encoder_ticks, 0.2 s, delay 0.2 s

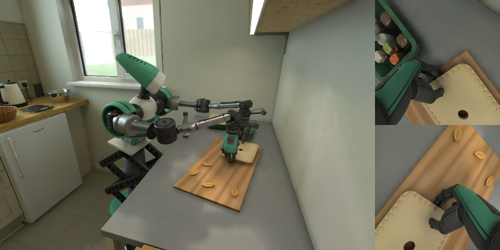R joints 104 10 -79 53 77 -103 137, 653 -41 37, 6 50 -87, -7 -86 -50, 32, tips 15 23 124, 23 70 125, 6 71 126, -10 40 66, -21 39 60. L joints 96 22 -62 54 70 -104 112, 671 145 37, -5 -62 -78, -7 -78 62, 15, tips 15 -37 124, 24 -68 125, 6 -65 124, -10 -40 65, -21 -39 58. Torso joints 145. Base. Camera 766 -915 540, -37 86 -36, 92 39 0
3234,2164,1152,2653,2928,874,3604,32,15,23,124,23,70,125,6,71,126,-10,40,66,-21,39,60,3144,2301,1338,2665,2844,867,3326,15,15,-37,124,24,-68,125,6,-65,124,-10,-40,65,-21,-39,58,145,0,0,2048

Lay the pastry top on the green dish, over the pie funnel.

3202,2206,1199,2692,2959,923,3602,35,15,23,124,23,74,126,6,71,126,-10,41,66,-21,39,59,3141,2298,1339,2655,2846,872,3320,0,15,-43,122,24,-65,124,6,-66,124,-10,-40,60,-20,-40,55,144,0,0,2048
